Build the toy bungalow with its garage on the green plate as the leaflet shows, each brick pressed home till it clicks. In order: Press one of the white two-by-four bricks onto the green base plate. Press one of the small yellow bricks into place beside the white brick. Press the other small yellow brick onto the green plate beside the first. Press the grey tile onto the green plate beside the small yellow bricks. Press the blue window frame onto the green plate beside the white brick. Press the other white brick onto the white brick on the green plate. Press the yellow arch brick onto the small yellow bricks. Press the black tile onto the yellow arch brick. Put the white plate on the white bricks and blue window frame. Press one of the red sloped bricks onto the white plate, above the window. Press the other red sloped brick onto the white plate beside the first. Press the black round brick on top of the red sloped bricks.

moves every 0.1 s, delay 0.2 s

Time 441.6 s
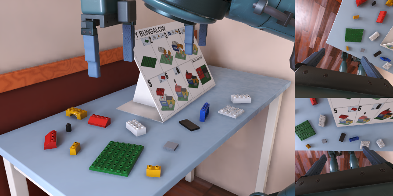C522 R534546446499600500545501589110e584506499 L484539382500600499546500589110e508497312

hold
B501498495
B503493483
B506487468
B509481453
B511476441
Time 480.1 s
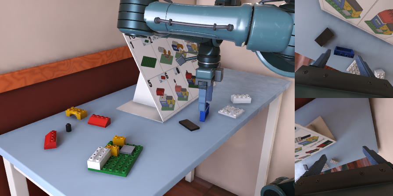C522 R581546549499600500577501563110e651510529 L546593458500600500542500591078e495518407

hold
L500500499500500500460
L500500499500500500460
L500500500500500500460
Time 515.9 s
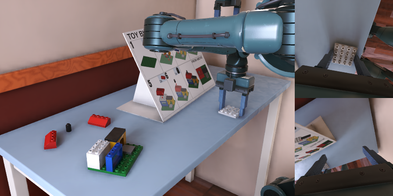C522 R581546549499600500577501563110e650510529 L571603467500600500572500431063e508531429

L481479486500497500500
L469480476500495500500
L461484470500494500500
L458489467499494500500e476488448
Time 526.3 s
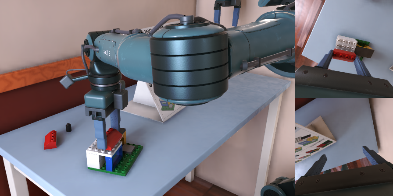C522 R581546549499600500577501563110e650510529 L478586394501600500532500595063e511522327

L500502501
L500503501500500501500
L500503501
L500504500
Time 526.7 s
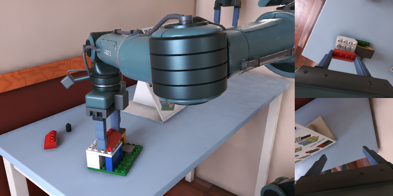C522 R581546549499600500577501563110e650510529 L478587394500600499532501595063e511522328

L500504500
L500505500
L500506500
L500511500
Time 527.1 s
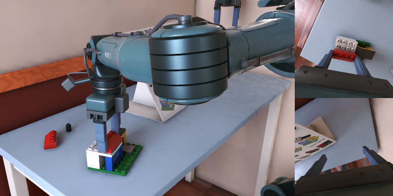C522 R581546549499600500577501563110e650510529 L478588394499600500532501595063e511522328

L500514500
L500514500
hold
hold
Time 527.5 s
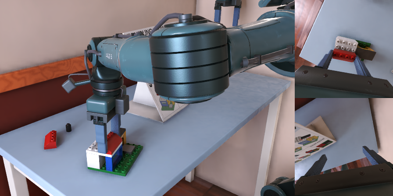C522 R581546549499600500577501563110e650510529 L478589395499600500532501595063e510522328

L500507500500500500500
L500502500
L500501500
L500500500500500500510
L500500500500500500508
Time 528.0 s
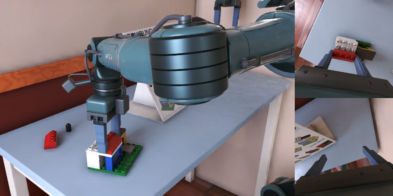C522 R581546549499600500577501563110e651510529 L478589395499600500532501595063e511522328

hold
hold
L500499501
L499491501
L498482501
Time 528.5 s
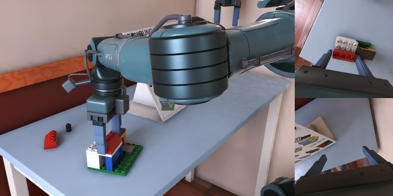C522 R581546549499600500577501563110e650510529 L478589395499600500532501595071e511522328

L493476504500499500500
L485475509500497500507
L473487516500492500500
L464502522500487499500
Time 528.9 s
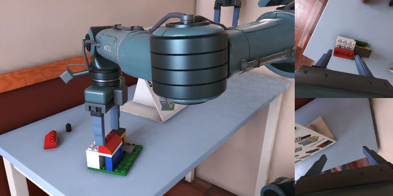C522 R581546549499600500577501563110e650510529 L476582395499600500531501595071e510522328

L459512525500484499500
Re499500500 L457516526500483500500e476499539
L456518526500483501500
L455517526500483501500
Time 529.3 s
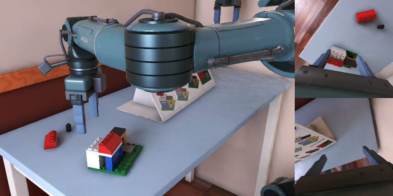C522 R581546549499600500577501563110e650510529 L462581404500600500514500599078e501522340

L458518524500483500500
L462516522501485501500
L471512517501488501500
L480508511500492501500
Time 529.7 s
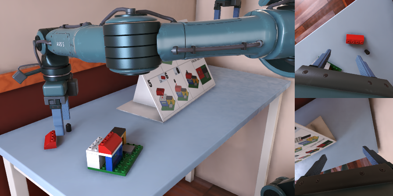C522 R581546549499600500577501563110e650510529 L444588416501600499489501599078e493523360

L490504506500496501500
hold
hold
hold
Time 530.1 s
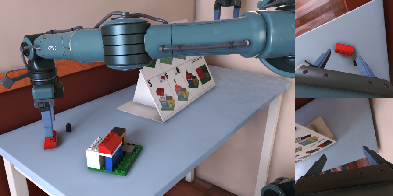C522 R581546549499600500577501563110e650510529 L435592422501600500476500597078e491525372

L499505499
L499511499
L500517500
L500520500
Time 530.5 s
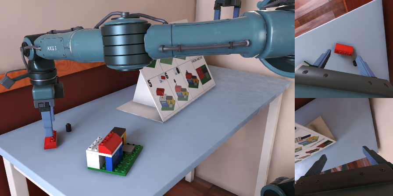C522 R581546549499600500577501563110e650510529 L435593421500600500476500597078e491526372

L500517500
L500512500
L500506500
hold
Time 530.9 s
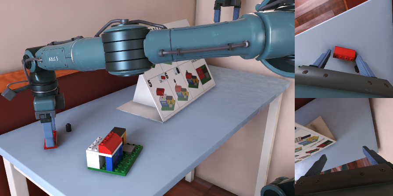C522 R581546549499600500577501563110e650510529 L435600421500600500476500597078e491529373

hold
L500500500500500500460
L500500500500500500460
L500500500500500500460
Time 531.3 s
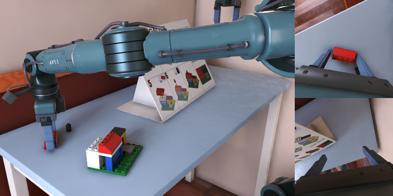C522 R581546549499600500577501563110e650510529 L435602421500600500476500597078e491529374

L500500500500500500460
L500499499500500500490
L505494496500502500490
L512488492500504500490
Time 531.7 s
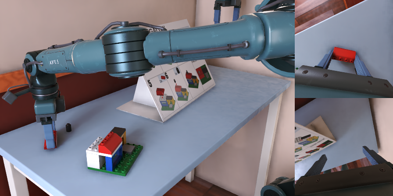C522 R581546549499600500577501563110e650510529 L435602421500600500476500597063e491529374

L522482486500509500500e505486466
L531479480500514499500
L537477476500516499500
L539477475499518499500
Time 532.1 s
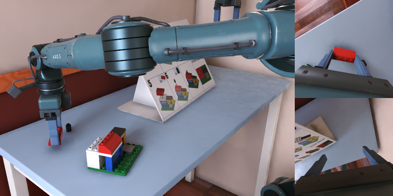C522 R581546549499600500577501563110e650510529 L442596417500600500486500599063e492526365

L541477474499518499500
L541479474500518499500
L538485475500517499500
L532494479499514499500
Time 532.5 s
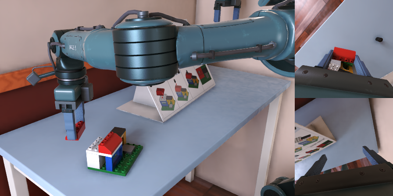C522 R581546549499600500577501563110e650510529 L458586405500600500512500599063e498523345

L521504486499510499500
L511510493500506499500
L505508497500503499500
hold
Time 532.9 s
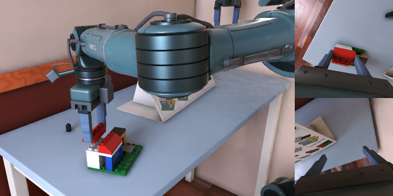C522 R581546549499600500577501563110e650510529 L470585397500600499530501595063e506522333

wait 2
L501501500
L503503499
L503504499
L501503500
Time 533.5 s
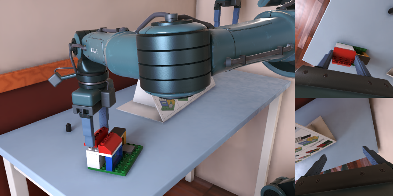C522 R581546549499600500577501563110e650510529 L471586397501600499532500595063e507522332

L500503500
L500504500
L500505500
L500507500
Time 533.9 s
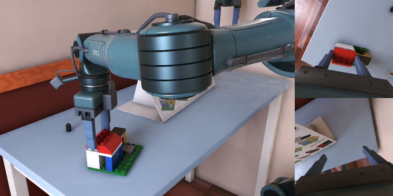C522 R581546549499600500577501563110e650510529 L471587397501600499532500595063e507522332

L500511500
L500515500
L500515499
L500513499
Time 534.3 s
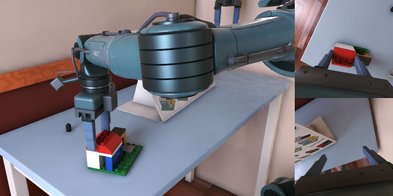C522 R581546549499600500577501563110e650510529 L471588397500600500532500595063e507522332

hold
hold
L500507500
L500502500500500500500
L500501500
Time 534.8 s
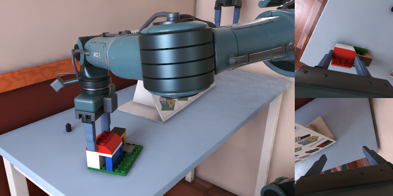C522 R581546549499600500577501563110e651510529 L471589397500600500532500595063e507522332

L500500500500500500510
L500500500500500500508
hold
hold
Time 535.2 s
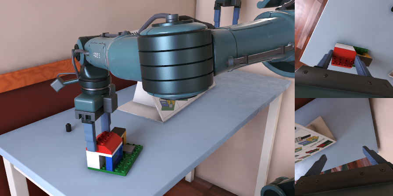C522 R581546549499600500577501563110e651510529 L472589397500600500532500595069e507522331

L500499500
L500492500
L499483501
L498472502
L497466505500500500460
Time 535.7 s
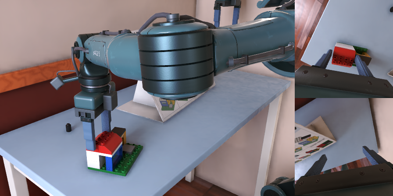C522 R581546549499600500577501563110e650510529 L471586397500600500532500595071e508522331

L491472513500501500460
L485485521500502500460
L479501529500503499500
L474513535500504500463
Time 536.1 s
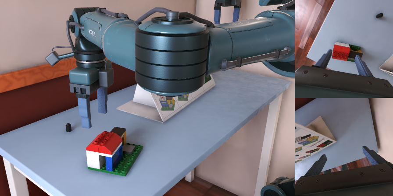C522 R581546549499600500577501563110e650510529 L469574401500600500533500595071e506521333

Re499500500 L472520538500504501500e478499541
L472522538500505501500
L472520538500505501500
L473522538500504501500
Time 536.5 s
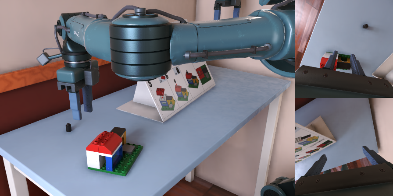C522 R581546549499600500577501563110e650510529 L458580416500600500538500592036e497522349

L474520536500504501500
L476518532500504501500
L481514524501503501500
L487510516501502501500
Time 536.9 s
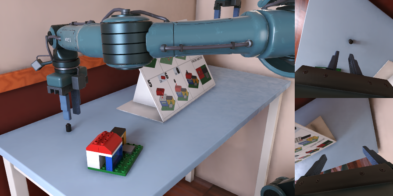C522 R581546549499600500577501563110e650510529 L447588432501600500544500590030e491524369

L493505508
hold
L500500500
hold
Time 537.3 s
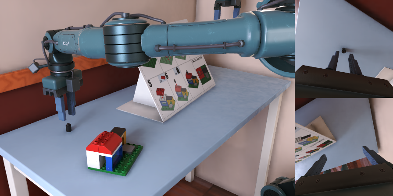C522 R581546549499600500577501563110e650510529 L442592438500600500546500589030e490527381

hold
L500505500
L500511500
L500516500
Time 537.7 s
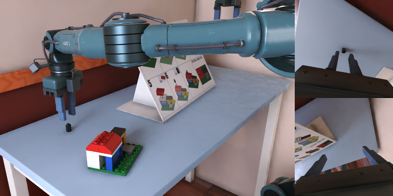C522 R581546549499600500577501563110e650510529 L443592438500600500546500589030e490527380

L500519500
L500517500e499503506
L499512500e500501504
hold
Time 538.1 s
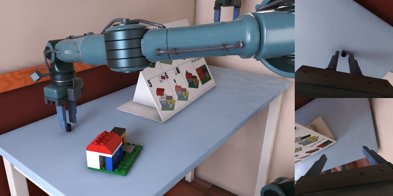C522 R581546549499600500577501563110e650510529 L443599438500600500546500589030e490529381

hold
L500500500
L500500500500500500470
hold
hold
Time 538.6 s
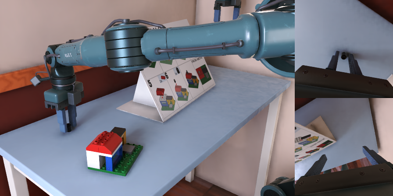C522 R581546549499600500577501563110e650510529 L442601438500600500546500589030e491530382

hold
hold
hold
hold
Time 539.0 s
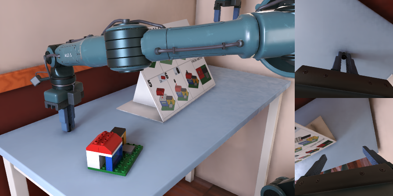C522 R581546549499600500577501563110e650510529 L442601438500600500546500589014e491530382

hold
L503493496
L507485491500501500500
L513478481500502500500
L519476472
L524476465500502499500
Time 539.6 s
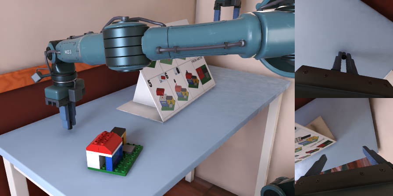C522 R581546549499600500577501563110e650510529 L444597436500600500547500588014e490528379

L527477462500503499500
L528478461500503499500
L528479460499502499500
L528480460499502499500
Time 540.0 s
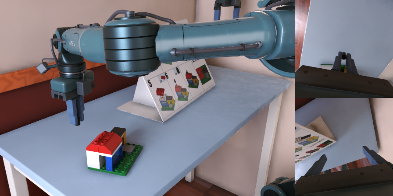C522 R581546549499600500577501563110e650510529 L455587420499600501550500586014e493524358

L528481460500503500500
L526488463500503500500
L523496468500502499500
L515505478
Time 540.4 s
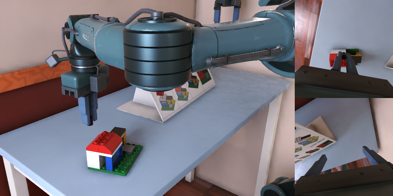C522 R581546549499600500577501563110e650510529 L466578403499600501553500585014e502522339

L507510488500501499500
L502509496
L501504499
hold
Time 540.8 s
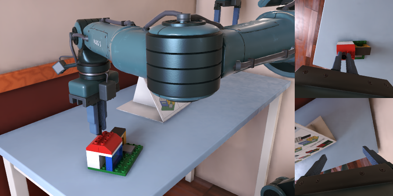C522 R581546549499600500577501563110e650510529 L472580394500600501555500584014e509522329

hold
L500501500499500500500
L500502500
L500503500
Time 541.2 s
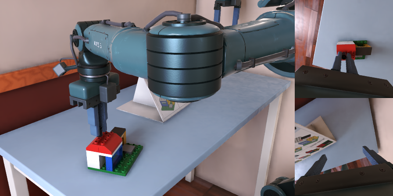C522 R581546549499600500577501563110e650510529 L472581394500600500555500583014e510522329

L500503500
L500503500
hold
L499502501
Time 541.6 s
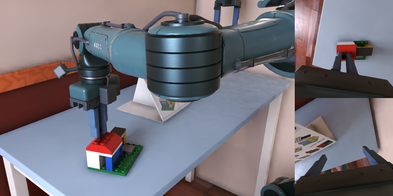C522 R581546549499600500577501563110e650510529 L472582394500600500555500583014e509522329

L499502501
L500504500
L501506500
L501507500
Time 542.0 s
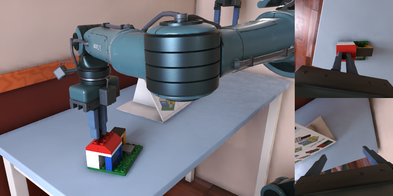C522 R581546549499600500577501563110e650510529 L472583395500600500555500583014e509522329

L500507500
L500508499
hold
hold
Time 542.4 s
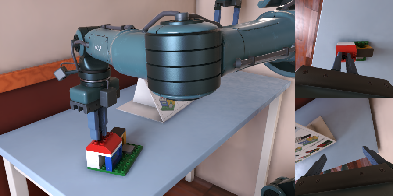C522 R581546549499600500577501563110e650510529 L472584395499600500555500583014e509522329

L500504500
L500501500500500500500
L500500500
L500500500500500500510
L500500500500500500508
hold
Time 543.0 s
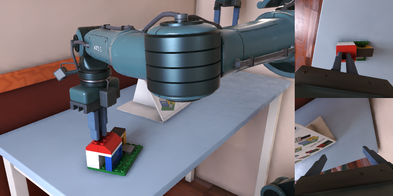C522 R581546549499600500577501563110e650510529 L472584395500600500555500583014e509522329

hold
L500499500
L500492500
L501483500
L506472500
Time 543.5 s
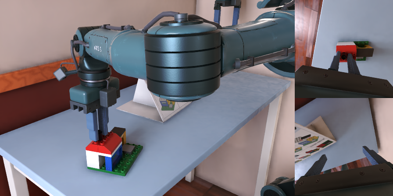C522 R581546549499600500577501563110e650510529 L472584394500600500555500583022e509522329

L512465499500500500540
Re501500500 L519465497e507503493
L525470496
L523479497
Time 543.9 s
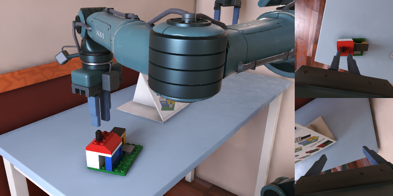C522 R581546549499600500577501563110e650510529 L474572394499600500555500583023e510521328

L516488498
L508495500
hold
hold
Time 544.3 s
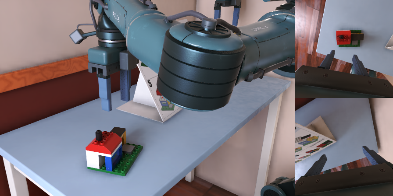C522 R581546549499600500577501563110e651510529 L483563393499600500555501583059e513522325

hold
hold
hold
hold
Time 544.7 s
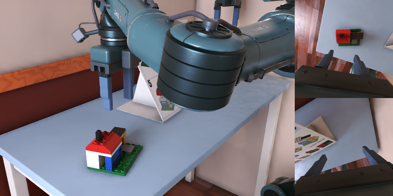C522 R581546549499600500577501563110e651510529 L484562393499600500555500583062e513522325

hold
hold
hold
hold
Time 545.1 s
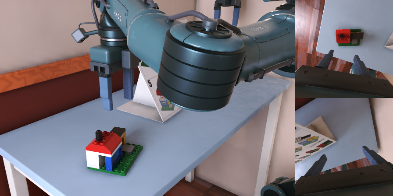C522 R581546549499600500577501563110e651510529 L484562393499600500555500583062e513522325

hold
hold
hold
hold
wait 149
done
